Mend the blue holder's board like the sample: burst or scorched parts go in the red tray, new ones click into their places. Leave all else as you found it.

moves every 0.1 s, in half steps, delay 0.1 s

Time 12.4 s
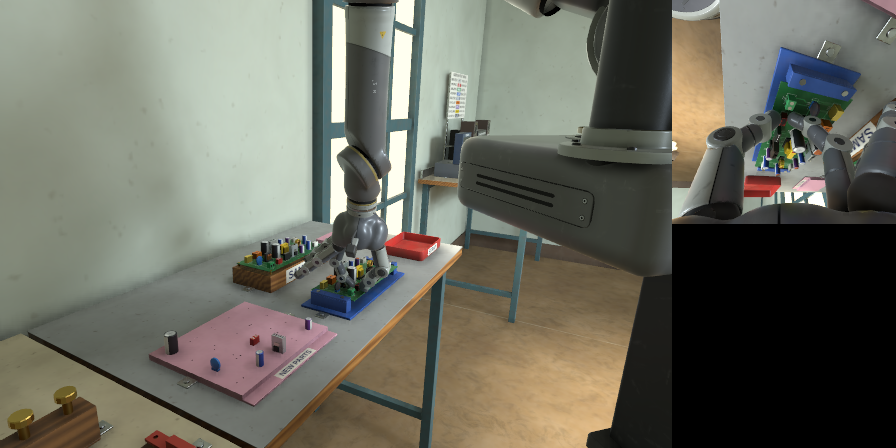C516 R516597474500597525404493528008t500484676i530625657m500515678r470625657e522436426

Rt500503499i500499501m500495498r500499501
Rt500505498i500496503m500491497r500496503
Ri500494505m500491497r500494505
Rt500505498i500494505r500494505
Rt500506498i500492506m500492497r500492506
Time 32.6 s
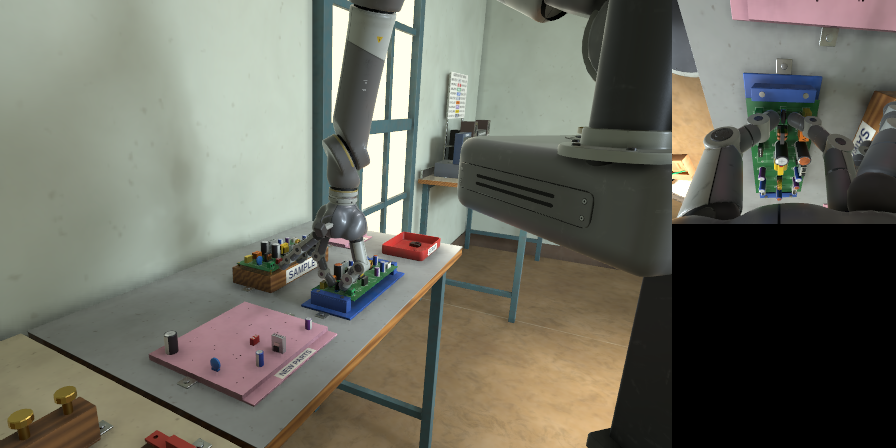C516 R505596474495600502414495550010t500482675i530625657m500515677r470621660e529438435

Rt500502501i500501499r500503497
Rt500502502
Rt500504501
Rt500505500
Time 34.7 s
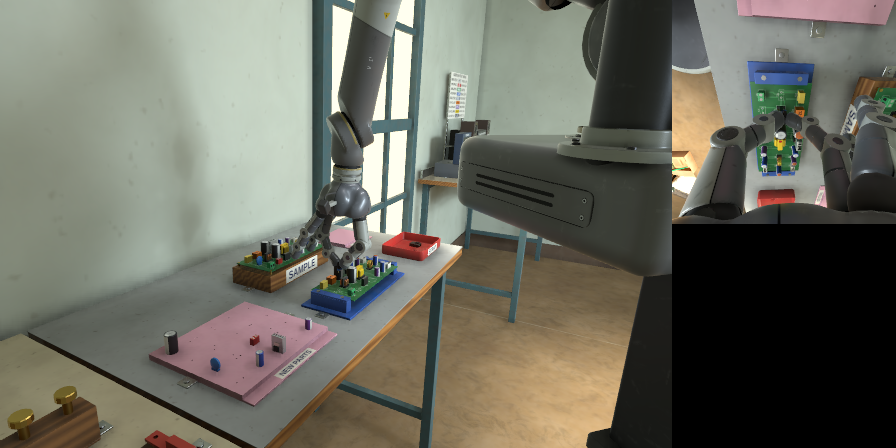C516 R507583479495600504414494551000t500489675i530600675m500511676r470599675e533429432

R559502611503516506500
R559504611505520507500
R559504611505522507500
R557506610505522507500
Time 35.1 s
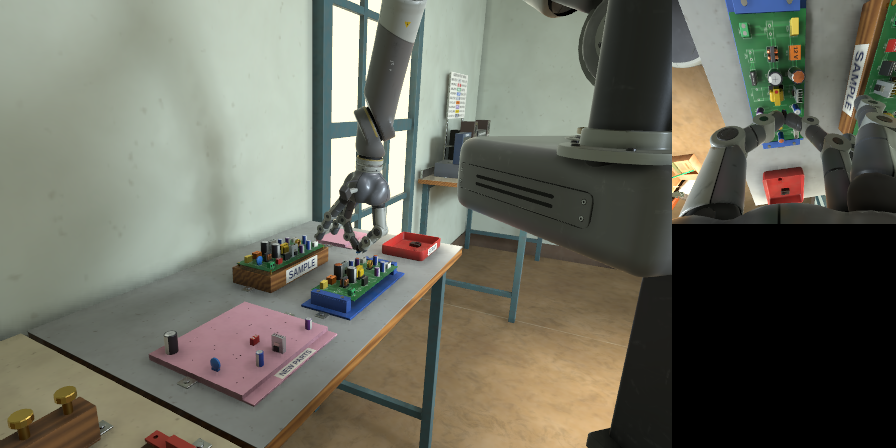C516 R519582502491599507422489562000t500489675i530599675m500511676r470599675e543433442

R557506610507522508500
R559504611510522507500
R559502611510522507500
R557504610508522506500
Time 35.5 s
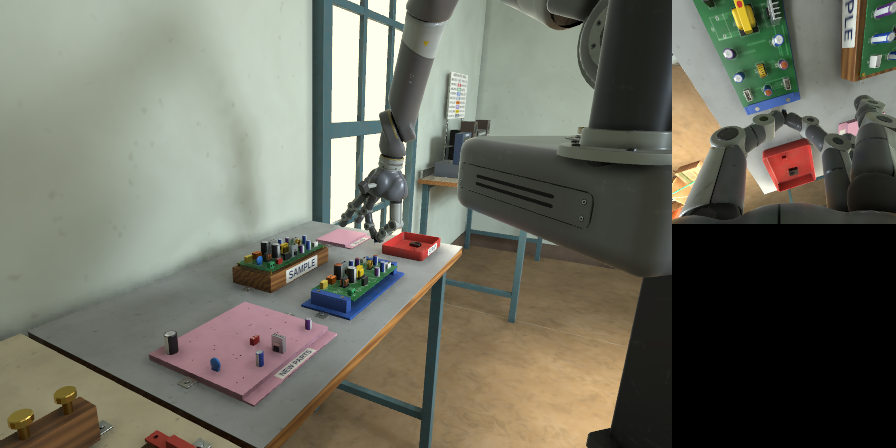C516 R533584527488598513434482573000t500489675i530599675m500511676r470599675e553442453

R557506610509520505500
R558506608509518505500
R553512601507516504500
R546524588507512504500
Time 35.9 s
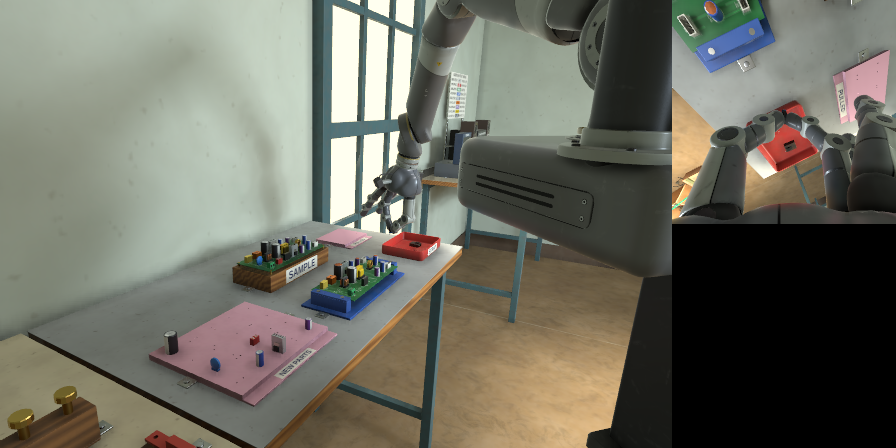C516 R544585548487597519446477581000t500489675i530599675m500511676r470599675e561454461

R528538558505508503500
R513546527
R504548509
R499546502
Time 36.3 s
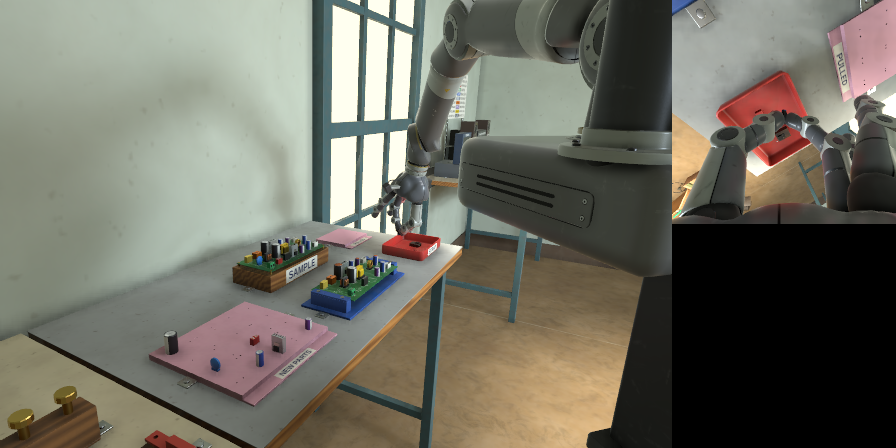C516 R553592564486596523453474584000t500489675i530599675m500511676r470599675e566470467

R497542501
R500534500
R500520500
hold
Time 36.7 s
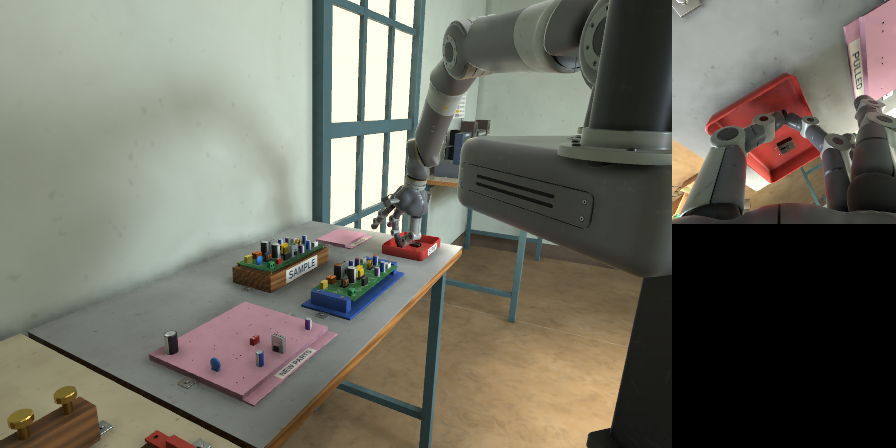C516 R553601565486596523453473584000t500489675i530599675m500511676r470599675e567478468

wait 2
Rt500511495m500483492
Rt500499500m500499500
Rt500499500m500501500
Rt500498500m500502500
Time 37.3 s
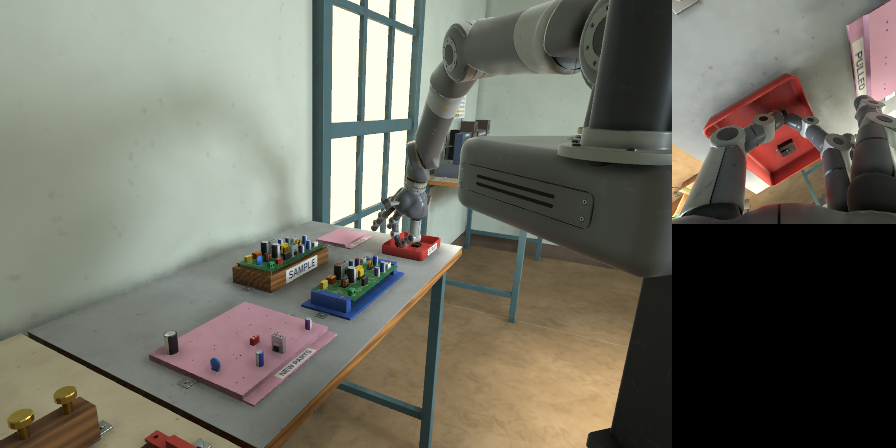C516 R553602565486596524453473584001t500488675i530599675m500512677r470599675e567478468

Rt500497500m500503500
Rt500493500i500507496m500505500r500507496
Rt500493500i500514491m500506501r500514491
Ri500514491m500503501r500514491
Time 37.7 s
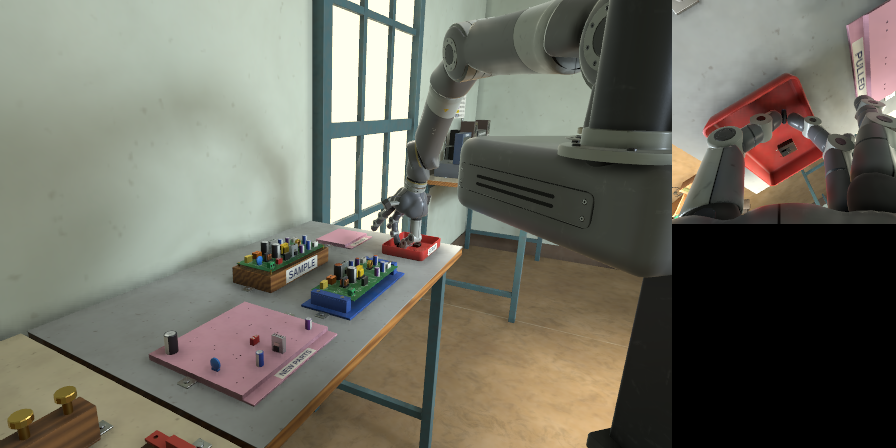C516 R553602565486596524453473584008t500484675i530600674m500515677r470600674e567478468

Ri500513490m500502501r500514490
Ri500513490r500513490
Ri500510492r500510492
Ri500507494
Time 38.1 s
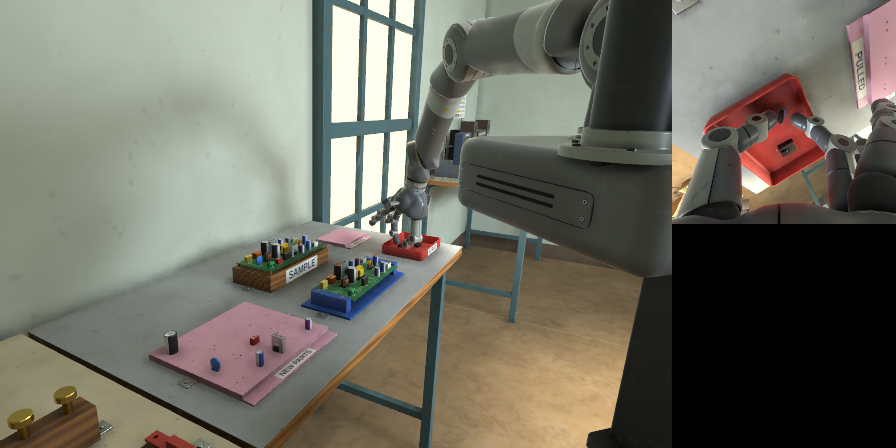C516 R553602565486596524453473584017t500479675i530617663m500519678r470618663e567478468

R500486500r500503497
R500464500
R499444497e488450489
R496432491
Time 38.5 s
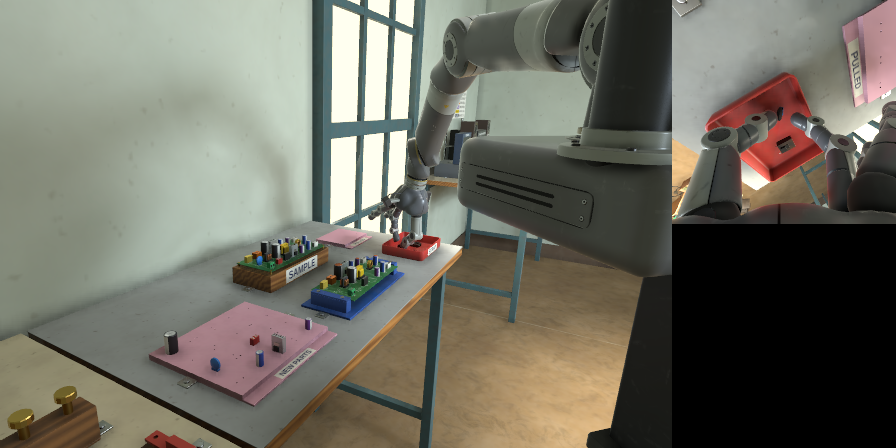C516 R553599565486596524453473584017t500479675i530624657m500519678r470624658e567475468

R485436469496502498500
R469450438493504496500
R458468412489506494500
R450482399486508492500
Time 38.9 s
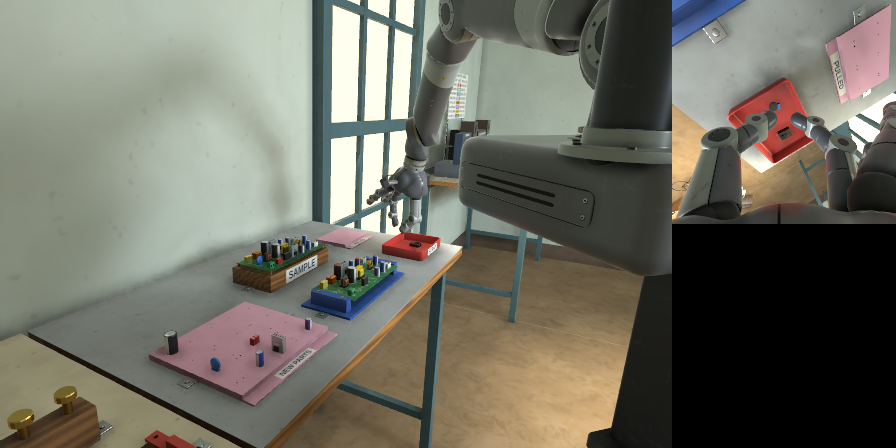C516 R549586558487597522454474585017t500479675i530624657m500519678r470625657e561459463

R448490393484508492500
R447492390482508491500
R450494394482508491500
R451500399486508492500
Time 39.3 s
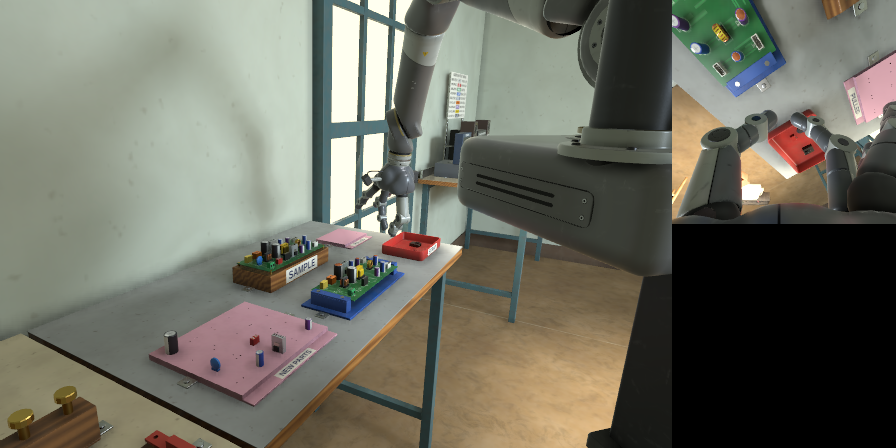C516 R538582535493599513458485590017t500479675i530624657m500519678r470625657e549446454

R460518418489506494500
R474538447493502496500
R488548476494500499500
R498544492
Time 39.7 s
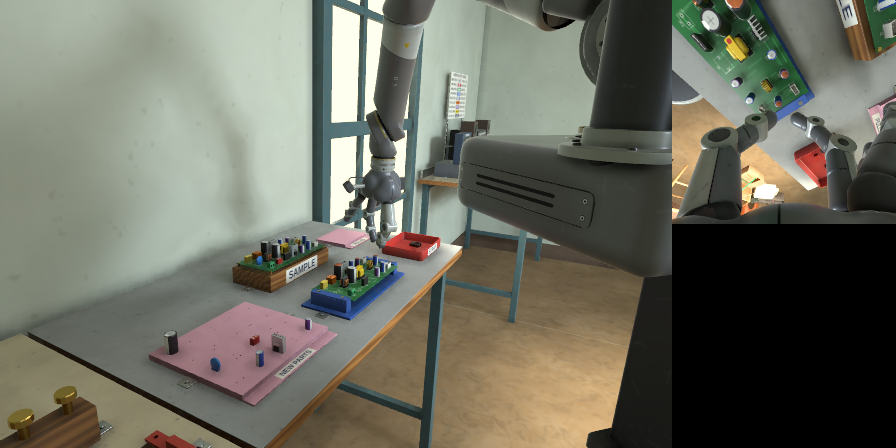C516 R530586517498600506462493592017t500479675i530624657m500519678r470625657e539443447

R501528498
R499510497500500500500
R498500499
R500500500
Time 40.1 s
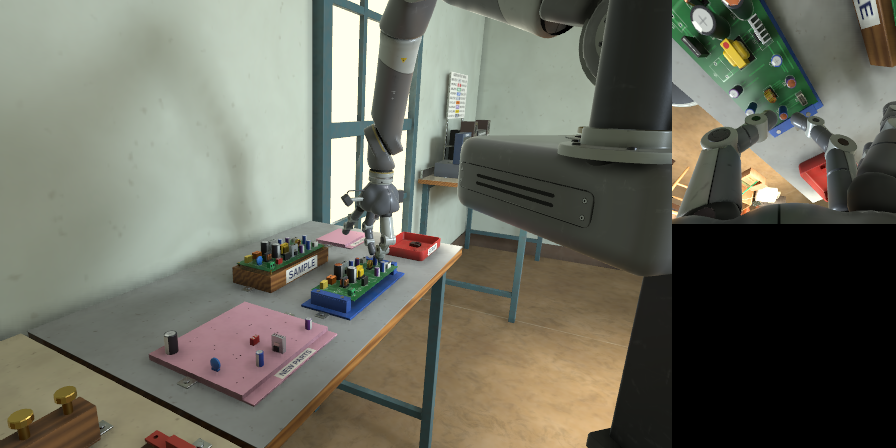C516 R529592516498600505462495592017t500479675i530624657m500519678r470625657e539448449

hold
R502504501
R500510500
R500514500
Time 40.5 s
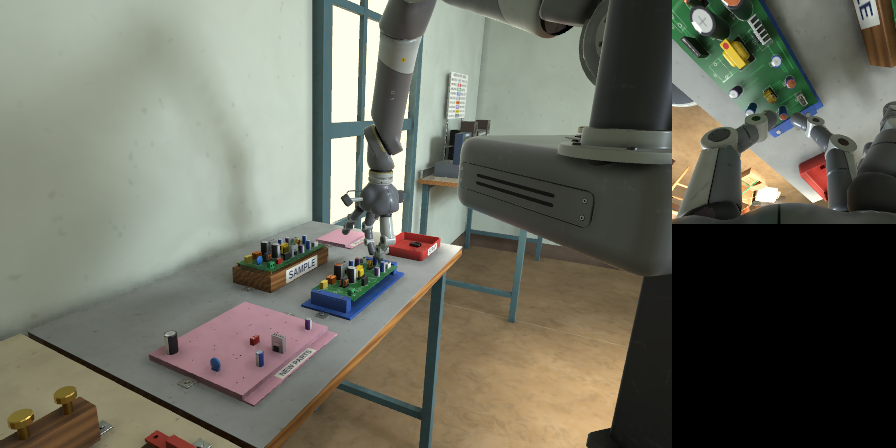C516 R529593516498600505462495592017t500479675i530624657m500519678r470625657e539448449

R502516501
R502512501
R500504500
hold
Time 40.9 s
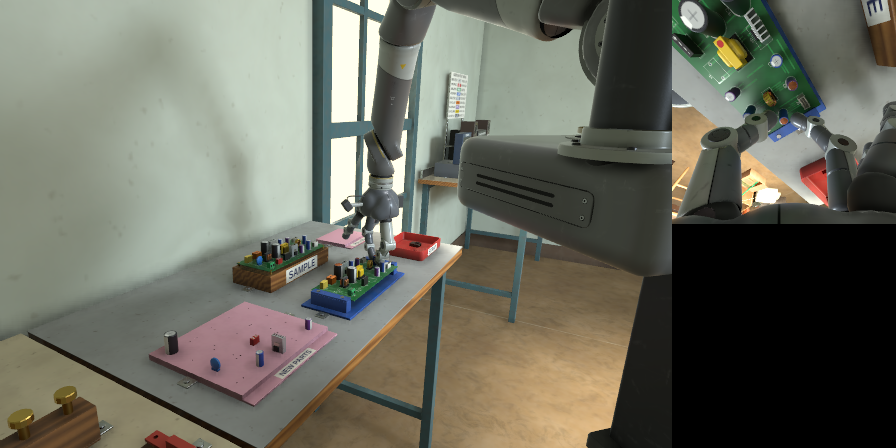C516 R529596516498600504462495592017t500479675i530624657m500519678r470625657e539451450

hold
Rt500504500m500495500
hold
Rm500495500
Rt500504500m500495500
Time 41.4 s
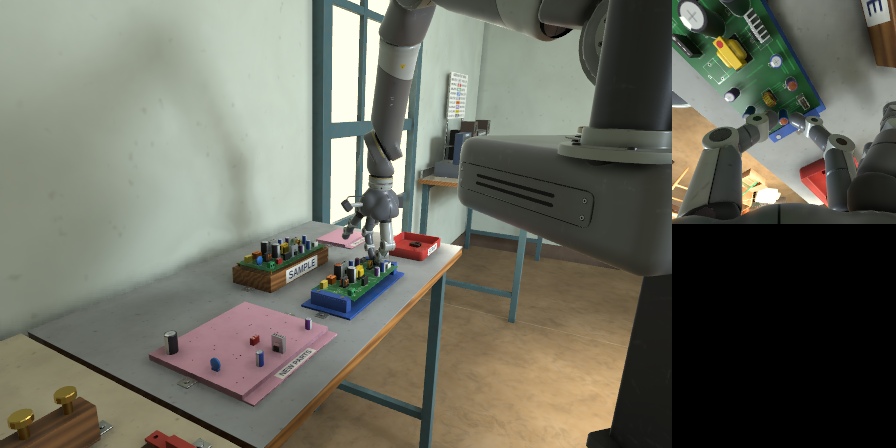C516 R529596516498600505462495592012t500481675i530624657m500516678r470625657e539451450

Rt500503499i500500501m500493497r500499501
Rt500512495i500495504m500480491r500494505
Rt500520490i500493506m500468482r500493506
Rt500523489i500492506m500466480r500492506
Rt500523489i500492506m500465480r500492506
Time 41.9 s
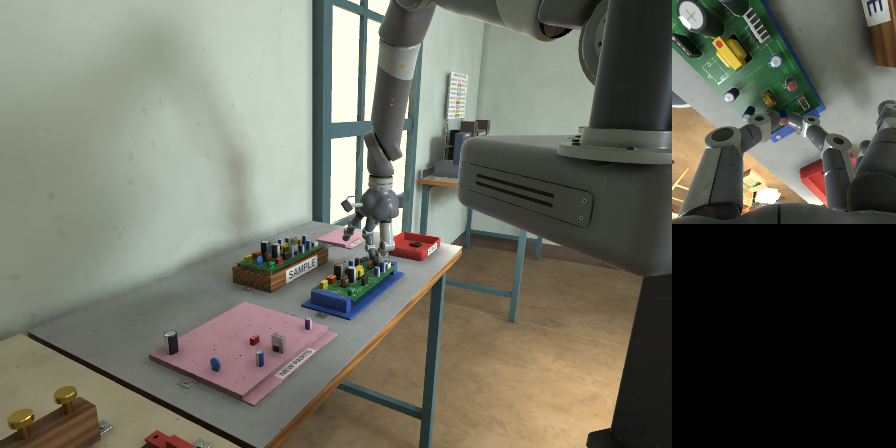C516 R529596516498600505462495592007t500483675i530621660m500513678r470620661e539451450

Ri500492506m500466481r500492506
Ri500492505r500492505
Ri500492505r500492505
R500498500i500492505r500492505
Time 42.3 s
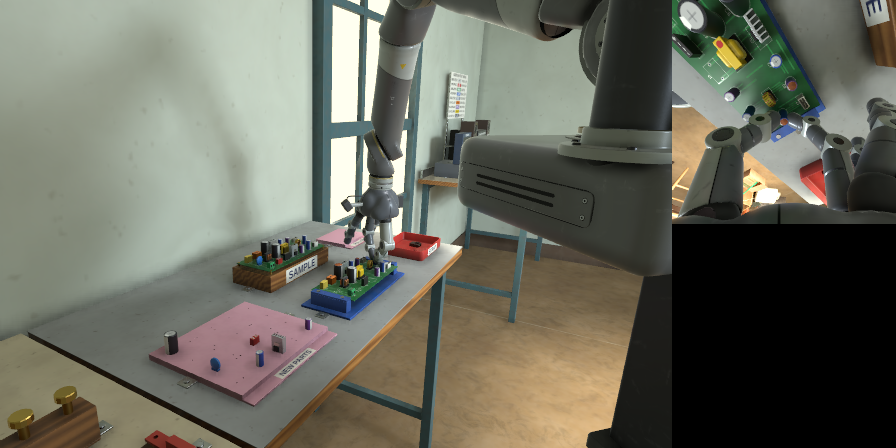C516 R529596516498600505462495592006t500484675i530610668m500513677r470609668e539450450

R500492500i500492505r500492505
R500480500i500492505r500492505
R501468498i500491504r500492504
R505456507502500501500
